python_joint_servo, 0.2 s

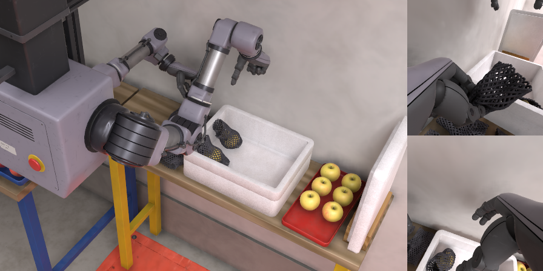R joints 45 -8 95 -2 -109 15, 615 -196 319, -9 22 -97, 99 -12 -12, 81, tips 15 -1 124, 25 94 126, 5 95 126, -11 40 66, -27 38 60. L joints 49 -9 47 53 -86 -24, 603 -25 153, -48 -54 -69, -69 72 -7, 6, tips 15 -34 124, 21 -54 125, 5 -54 125, -11 -41 64, -27 -38 58. Torso joints 518. Base. Camera -650 -794 1376, 63 36 -69, 53 -85 3
right.servo_j([0.794, -0.131, 1.662, -0.029, -1.904, 0.254])
right.gripper.move(0.081)
right.move_thumb(0.015, -0.001, 0.124)
right.move_index(0.025, 0.094, 0.126)
right.move_middle(0.005, 0.095, 0.126)
right.move_ring(-0.011, 0.040, 0.066)
right.move_little(-0.027, 0.038, 0.060)
left.servo_j([0.854, -0.162, 0.814, 0.919, -1.498, -0.420])
left.gripper.move(0.006)
left.move_thumb(0.015, -0.034, 0.124)
left.move_index(0.021, -0.054, 0.125)
left.move_middle(0.005, -0.054, 0.125)
left.move_ring(-0.011, -0.041, 0.064)
left.move_little(-0.027, -0.038, 0.058)
torso.move(0.518)
base.move(0.000, 0.000, 0.000)

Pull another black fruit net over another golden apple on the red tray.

right.servo_j([0.794, -0.131, 1.663, -0.028, -1.904, 0.252])
right.move_index(0.025, 0.095, 0.126)
right.move_middle(0.005, 0.095, 0.125)
right.move_ring(-0.012, 0.040, 0.066)
right.move_little(-0.027, 0.038, 0.059)
left.servo_j([0.847, -0.181, 0.813, 0.957, -1.467, -0.265])
left.gripper.move(0.004)
left.move_thumb(0.015, -0.036, 0.124)
left.move_middle(0.005, -0.053, 0.124)
left.move_little(-0.027, -0.038, 0.057)
